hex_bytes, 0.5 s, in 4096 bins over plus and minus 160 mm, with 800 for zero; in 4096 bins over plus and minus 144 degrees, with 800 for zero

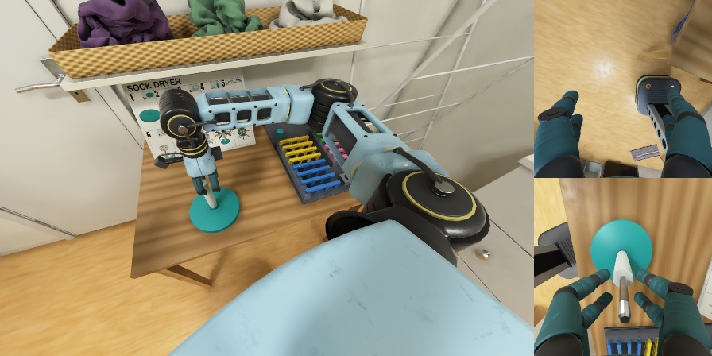R -160 414 283, -2 100 1, -30 -2 96, 31, tips 19 -24 131, 19 23 131, -19 23 131, -19 -23 131. L -483 333 -68, 0 100 0, 79 0 62, 112, tips 19 66 131, 19 -66 131, -19 -66 131, -19 66 131. Base. Head -38 54. Camera 570, 0 81 59, 100 0 0

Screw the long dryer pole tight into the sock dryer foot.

8008048068038017DFC028008258008007D08018007DD80380081E7FF800800800800800800000800800800800800800800800800800800800800800800800800
